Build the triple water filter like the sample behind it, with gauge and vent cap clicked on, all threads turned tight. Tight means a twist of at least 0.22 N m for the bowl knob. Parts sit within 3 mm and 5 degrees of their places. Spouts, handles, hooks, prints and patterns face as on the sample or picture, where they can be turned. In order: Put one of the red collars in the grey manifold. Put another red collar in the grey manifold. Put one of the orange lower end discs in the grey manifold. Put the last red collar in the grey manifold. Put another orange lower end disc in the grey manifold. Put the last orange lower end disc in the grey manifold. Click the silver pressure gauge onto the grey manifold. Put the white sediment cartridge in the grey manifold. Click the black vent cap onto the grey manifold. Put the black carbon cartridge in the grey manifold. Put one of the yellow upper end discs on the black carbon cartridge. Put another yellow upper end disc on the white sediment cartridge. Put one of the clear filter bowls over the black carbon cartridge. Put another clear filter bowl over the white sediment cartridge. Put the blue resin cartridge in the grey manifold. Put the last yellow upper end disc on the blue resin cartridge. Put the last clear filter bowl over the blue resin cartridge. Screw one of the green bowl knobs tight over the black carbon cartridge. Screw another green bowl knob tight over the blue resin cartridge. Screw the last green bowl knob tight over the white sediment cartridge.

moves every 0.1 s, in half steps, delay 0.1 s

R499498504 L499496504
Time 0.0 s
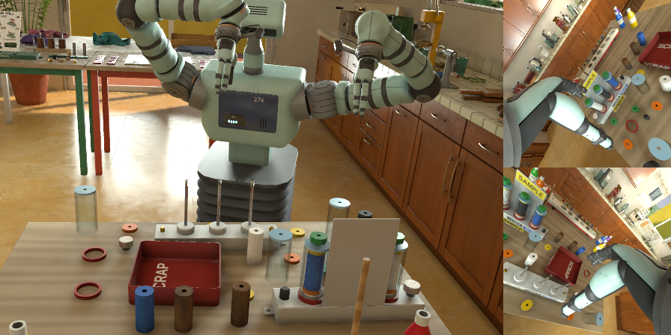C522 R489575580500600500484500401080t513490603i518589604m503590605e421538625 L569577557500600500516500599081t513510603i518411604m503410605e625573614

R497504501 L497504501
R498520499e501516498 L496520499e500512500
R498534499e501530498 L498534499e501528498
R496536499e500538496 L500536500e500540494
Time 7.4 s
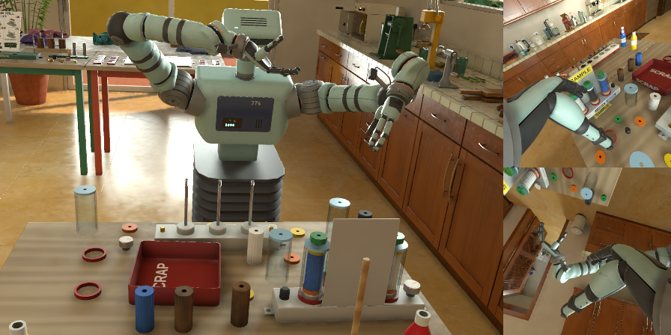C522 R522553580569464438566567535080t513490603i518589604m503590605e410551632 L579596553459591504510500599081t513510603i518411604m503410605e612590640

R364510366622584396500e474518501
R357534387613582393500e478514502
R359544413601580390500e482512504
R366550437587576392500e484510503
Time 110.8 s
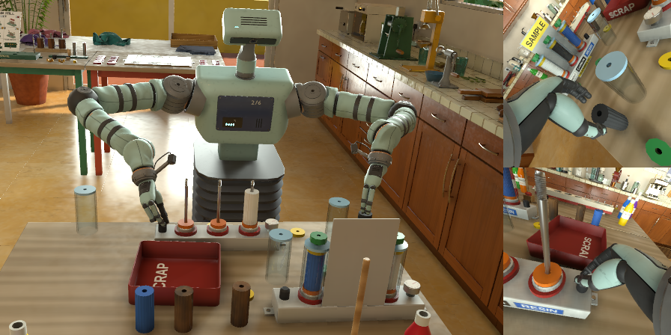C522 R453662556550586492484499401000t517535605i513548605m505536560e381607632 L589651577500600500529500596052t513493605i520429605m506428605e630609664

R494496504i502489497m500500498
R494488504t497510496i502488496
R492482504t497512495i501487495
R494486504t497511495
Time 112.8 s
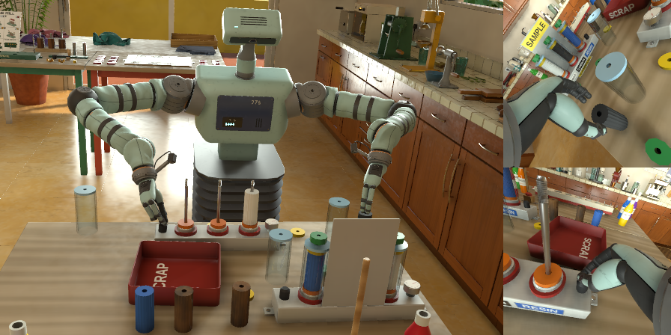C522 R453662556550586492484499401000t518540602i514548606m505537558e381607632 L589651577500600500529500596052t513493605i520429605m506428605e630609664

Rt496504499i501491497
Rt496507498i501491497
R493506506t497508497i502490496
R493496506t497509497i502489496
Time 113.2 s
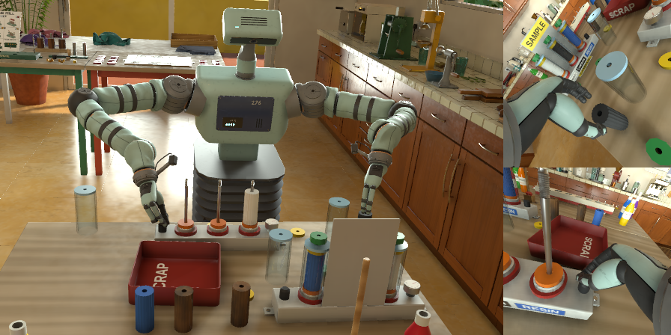C522 R454663556550586492485499401000t517539603i514546605m505537558e381607632 L589651577500600500529500596052t513493605i520429605m506428605e630609664

R492488504t497509496i502487495
R492480505t497511495i501486494m500500499
R493482506t497512495i501486494
Rt499513494i502484493
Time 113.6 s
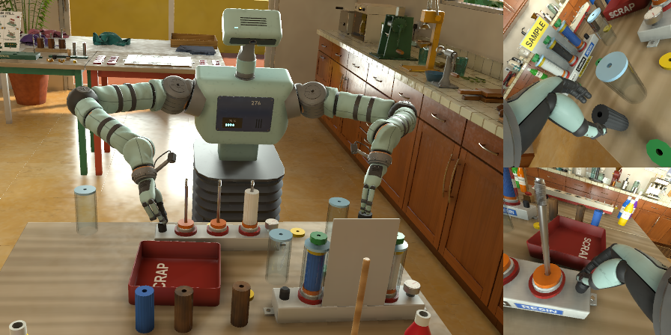C522 R453660557550587492484500401000t516539603i514546605m505537558e381605633 L589651576500600500529500596052t513493605i520429605m506428605e630609665

Rt499513494
Rt500514493i503483492m500500499
Rt500515492i504482491
R499498502502500507500t500516492i504481491
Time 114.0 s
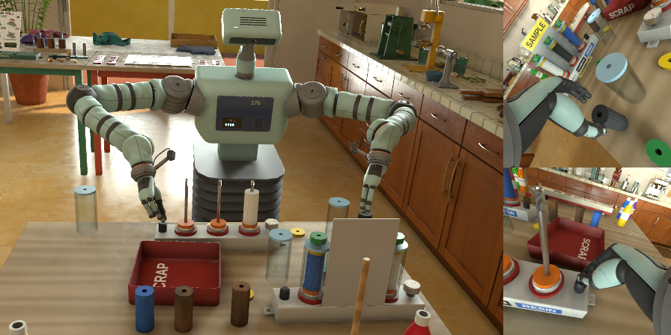C522 R453660557549587492484500401000t516540603i514546605m505537557e381605633 L589651576500600500529500596052t513493605i520429605m506428605e630609665

R501496503503500516500t499514492i503482491m500500498
R501496503502500518500t498506497i502490496
R504496501503500520500t497497500i500498500m500500498
R504496501504500525500i499499500m500500498
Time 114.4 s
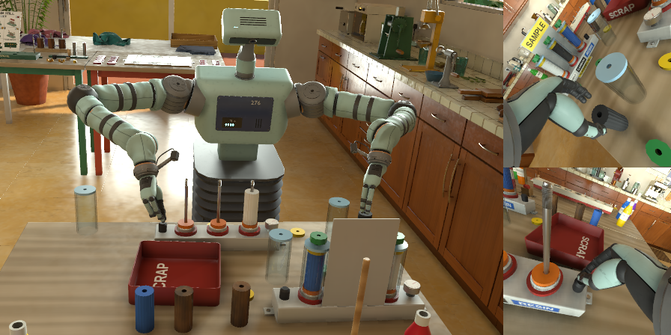C522 R452660557540592494484500401000t516539603i515546605m505537555e383604630 L589651576500600500529500596052t513493605i520429605m506428605e630609665

R503498503505500527500m501500500
R503498503505500527500i500498499m500500502
R501496503505500527500t500503498i501495498
R501498503504500525500t501516492i503483491
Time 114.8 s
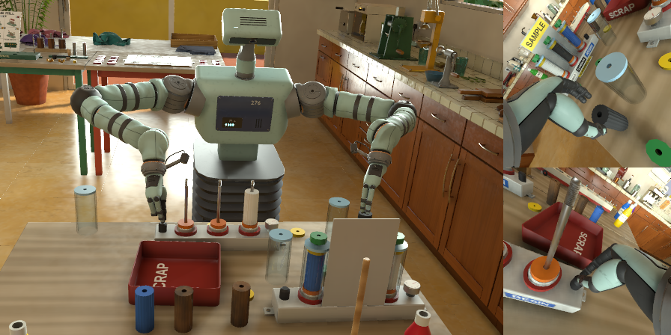C522 R452660557520598497485500401000t514536603i514546605m506537555e388603624 L589651576500600500529500596052t513493605i520429605m506428605e630609665

R504498501503500520500t501514494i503485493m500500498
R504498501504500518500t499492501i499503501m500499502
R501498503504500518500t499495502i498501502m500499507
R499496502502500511500
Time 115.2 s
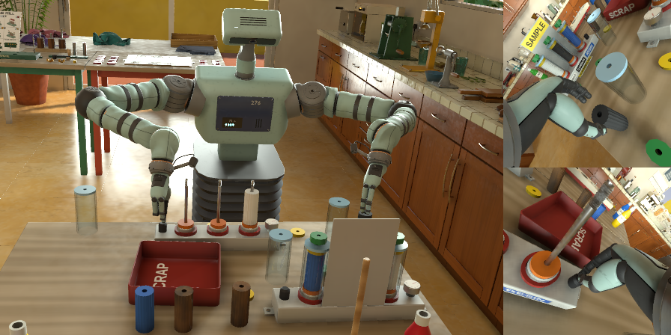C522 R453660557504600499485500401000t514536602i516546605m505537556e392603620 L589651576500600500529500596052t513493605i520429605m506428605e630609665

R501498503500500504500t499498501i499498500
Rt499500500i500497499
Rt499501500i500499500
Ri500498500
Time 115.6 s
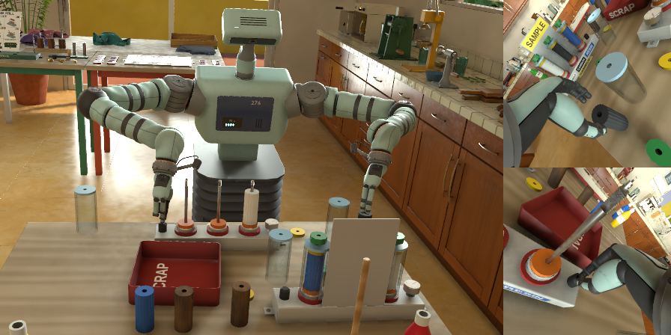C522 R453660557500600500485500401000t513533604i514546606m505536563e393603619 L589651576500600500529500596052t513493605i520429605m506428605e630609665

hold
R499502502t500502500
R499508502
R499514504t500503500i500498499
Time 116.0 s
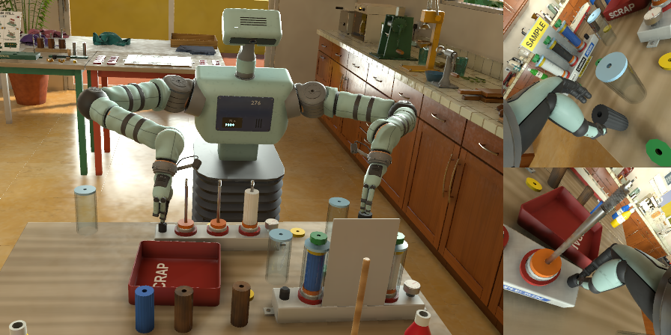C522 R453661557500600500485500401000t512534604i514546606m505536563e393603619 L589651577500600500529500596052t513493605i520429605m506428605e630609665

R497518503t501508497i502487495m500500499
R497524503t503520490i505474487m500500497
R499528504t502513494i504480492
R498528506t501506497i502487495m500500497
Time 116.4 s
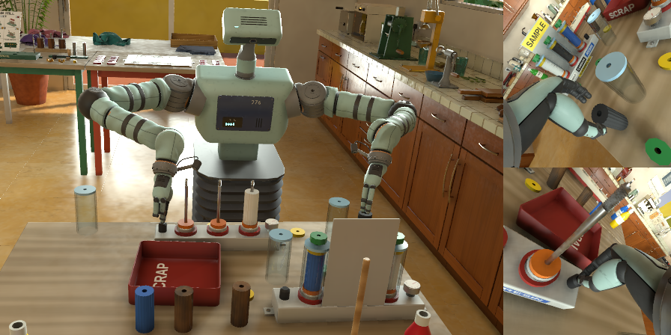C522 R453661556500600498484498401000t513538603i514545606m505536561e393604619 L589651577500600500529500596052t513493605i520429605m506428605e630609664

R497528507t501501500i502490497m500500497
R498530506m500500498
hold
R498530506m500500501
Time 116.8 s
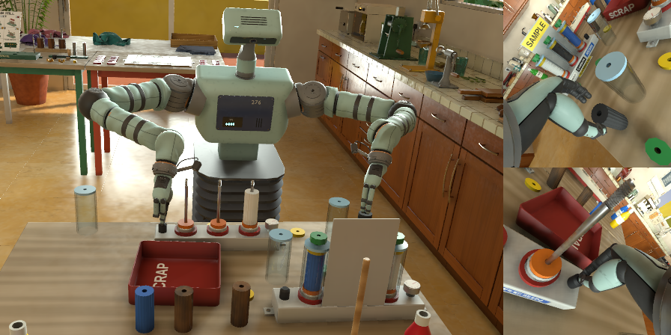C522 R453661557500600498484498401000t513539602i514546606m505536558e393604619 L589651577500600500529500596052t513493605i520429605m506428605e630609664

R498532506
hold
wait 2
R498518506t501499501i501490497
R498504506t500493502i500498499m500500502
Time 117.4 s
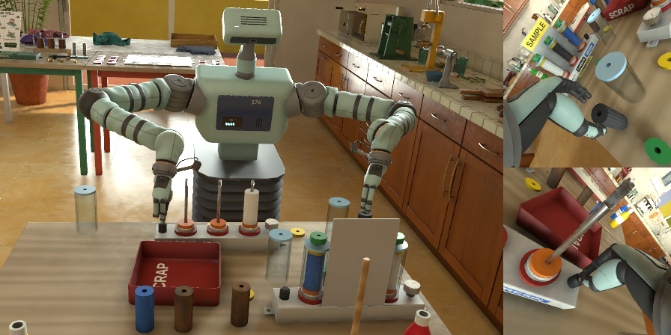C522 R453661557500600499484499401000t513539602i514546606m505536559e393604619 L589651577500600500529500596052t513493605i520429605m506428605e630609664

R500486506t500485502i499508499m500500503
R500472506t500482502i499514500m500500503
R498474506i499513499
hold
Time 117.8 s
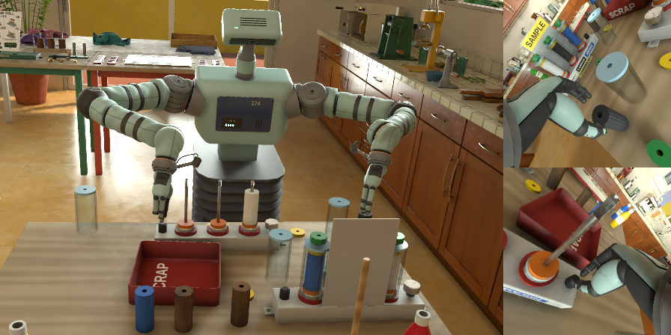C522 R452658557500600500484500401010t513523605i513555606m505536562e392602620 L589651576500600500529500596052t513493605i520429605m506428605e630609665

hold
hold
hold
hold
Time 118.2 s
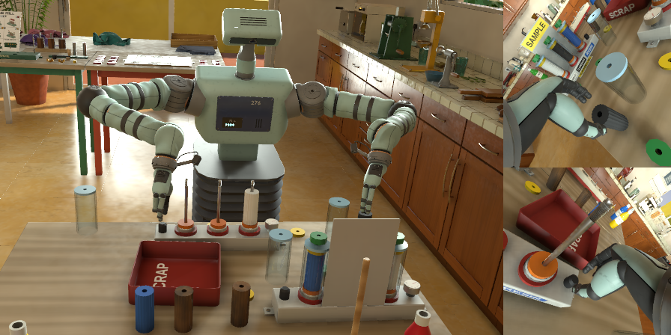C522 R452658557500600500485500401014t513520605i513558605m505536562e392602620 L589651576500600500529500596052t513493605i520429605m506428605e630609665

hold
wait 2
L499514502
R499496502 L499530502t500498500i500503500m500503500
R499486504500494500500 L501534503t500496500i500505500m500505500
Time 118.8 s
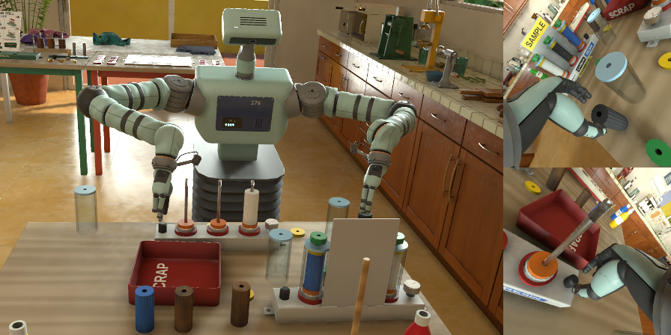C522 R452658557500600500485500401014t513520605i513558605m505536562e392602620 L589653577500600500529500596052t513493605i520429605m506428605e630610665

R498474506500486500500t500498500i500502500 L501530503t500496500m500505500
R498466512500476500500t500492500i500508500 L499516502t500496500i500505500m500505500
R497462518500468500500t500487500i500513500 Lt500496500i500505500m500505500
R498464523500466500500t500487500i500513500 Lt500496500i500505500m500505500
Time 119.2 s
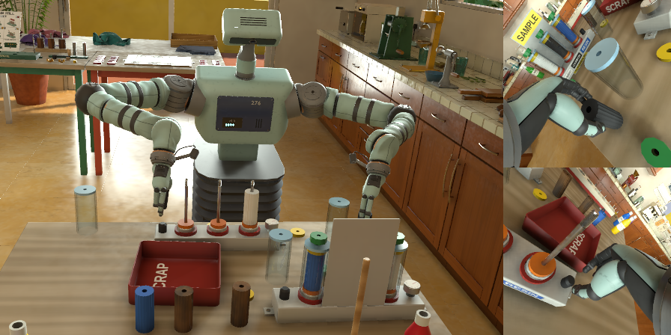C522 R452652559500600500499500400021t513516605i513563605m505536562e389599624 L589659576500600500529500596042t513489605i520435605m506434605e630612665

R497466525500466500500 Lt500496500i500505500m500505500
R497468526501466498500 Lt500496500i500505500m500505500
R496470528501466498500 Lt500496500i500505500m500505500
R496470528500466500500 Lt500499500i501500500m500501500
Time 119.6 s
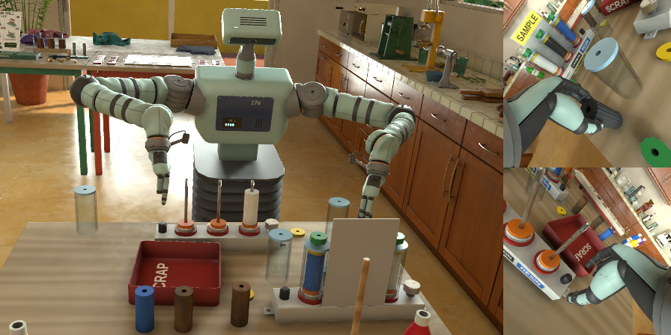C522 R451644565500600500528500404037t512505605i513573605m505536562e383595630 L589659576500600500529500596033t513485605i520440606m506440606e630612665

R497470531500464500500 Lt500490498i500504499m500504498
R497470531500464500500 Lt501481496i499508498m499507497
R496472533500466500500 L498496506t502475493i498512497m499511496
R496474533500466500500 L496482518
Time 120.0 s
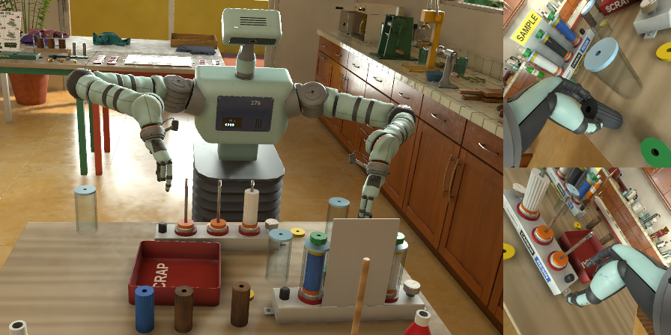C522 R451639570500600499550499413037t512505605i513574605m505536562e379592637 L589659577500600500529500596030t513483604i520441605m505441605e630612665

R496476535501466498500 L490468533t502476493i498514496m500513496
R495476537503466499500 L473458554
R497478537502464501500 L453454570m500512496
R497482537500464500500 L434450563
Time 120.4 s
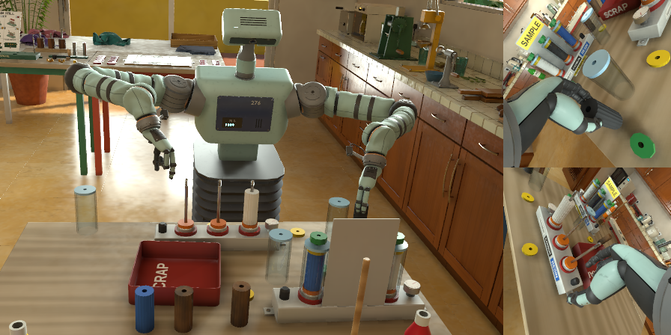C522 R450634578500600500571500430037t512505605i513574605m505536562e377589643 L585652585500600500529500596029t513483604i520441605m505441605e632605671

R495486537500466500500 L422448548
R496496535500468500500 L415446532
R495506530500470500500 L411446520
R497512518502476501500 L408446511
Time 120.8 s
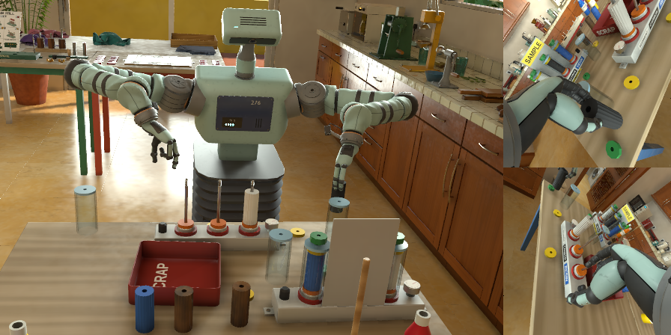C522 R449632586500600499587499450037t512505605i513574605m505536562e375588647 L567641595500600500528500596029t513483604i520441605m505441605e629602664

R499510508502484501500 L406446505
R499506504 L406448499
L408448494
L410448490
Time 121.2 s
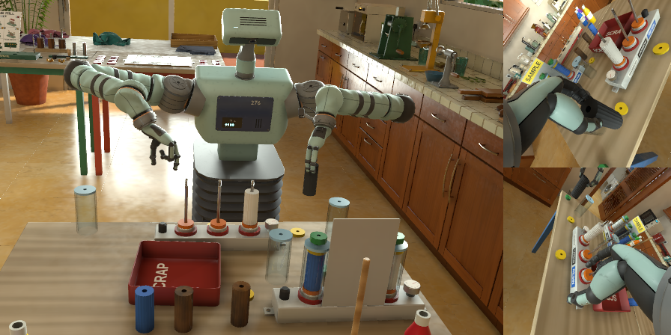C522 R449635587500600500591500459037t512505605i513574605m505536562e375589647 L546630594500600500529500596029t513483604i520441605m505441605e618598645

L409450485
L409452481
L408454476
L410456473
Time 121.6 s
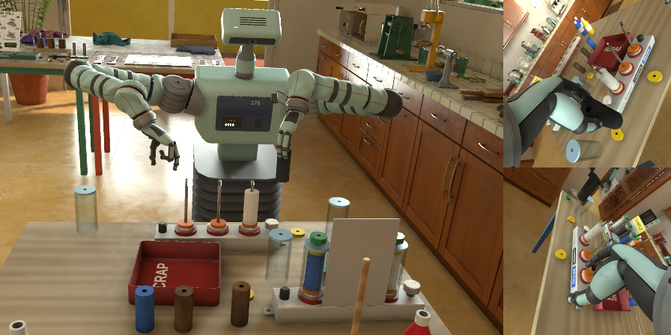C522 R449635587500600500591500459037t512505605i513574605m505536562e375589647 L526619590501600501529499596029t513483604i520441605m505441605e600590630

L411458469
L413460463
L415462458
L421466449e404500472
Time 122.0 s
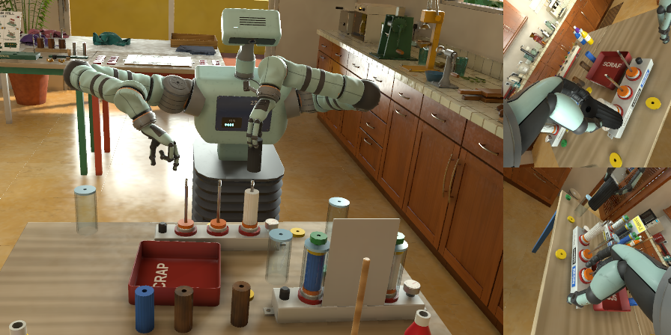C522 R448635587500600500591500459037t512505605i513574605m505536562e375589647 L505611581501600501529499596029t513483604i520441605m505441605e580583622

L426472440e405504479
L438486432e413508487
R503496503 L456498430e426516492
L479510447e453524493
